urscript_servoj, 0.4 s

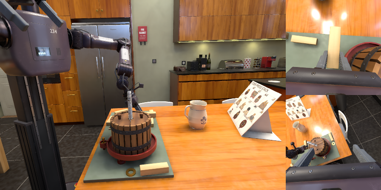R joints 5 113 34 131 -63 24 -32, 441 -224 1352, 55 29 -78, 20 -96 -21, 110. L joints 81 51 -116 108 -53 -44 -14, 484 257 928, 44 21 -87, 43 -90 0, 31. Torso joints 866. Base. Camera 854 -511 1265, -41 88 -25, 91 41 -3
servoj([0.0881, 1.9642, 0.5874, 2.2940, -1.0944, 0.4276, -0.5620]) # right
rq_move(0) # right
servoj([1.4193, 0.8830, -2.0278, 1.8880, -0.9212, -0.7647, -0.2364]) # left
rq_move(183) # left
set_torso([0.866])
set_base([0.000, 0.000, 0.0000])

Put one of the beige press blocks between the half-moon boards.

servoj([0.0852, 1.9662, 0.5864, 2.2892, -1.0928, 0.4279, -0.5652]) # right
servoj([1.5577, 0.8027, -1.9401, 2.0953, -1.3330, -0.6916, 0.1793]) # left
rq_move(254) # left
set_base([0.000, 0.000, -0.0004])
